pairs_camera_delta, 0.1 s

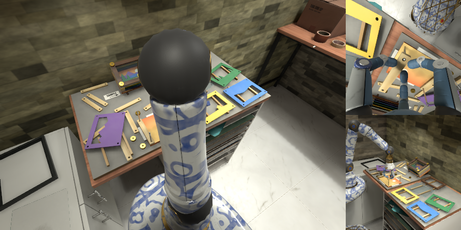R 47 -4 734, 3 61 80, -86 41 -29, 23, tips 0 -23 133, 15 10 132, -15 10 131. Base. Camera 663, 0 -64 -77

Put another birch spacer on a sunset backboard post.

position x=+0 y=+14 z=+17 rotation rx=+0.0 ry=+0.1 rz=+0.0 grip=-15 thumb thumb_x=+0 thumb_y=+3 thumb_z=-2 index index_x=-1 index_y=-2 index_z=-1 middle middle_x=+0 middle_y=-2 middle_z=-1
